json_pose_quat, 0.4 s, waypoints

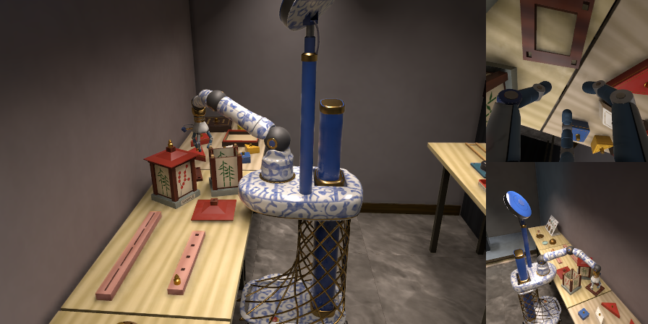R 492 -414 145, 0 0 -100, -5 -100 0, 56, tips 0 -36 147, 31 18 147, -31 18 147. Base. Camera -4 1629 920, 12 -91 -39, -99 -12 -3
{"arm": {"position": [0.492, -0.414, 0.145], "rotation": [0.001, -1.000, 0.025, 0.001], "gripper": 0.056, "thumb": [0.000, -0.036, 0.147], "index": [0.031, 0.018, 0.147], "middle": [-0.031, 0.018, 0.147]}, "base": [0.000, 0.000, 0.000]}

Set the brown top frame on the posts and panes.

{"arm": {"position": [0.527, -0.420, 0.061], "rotation": [-0.001, -0.973, 0.233, 0.002], "gripper": 0.055, "index": [0.031, 0.018, 0.146]}}
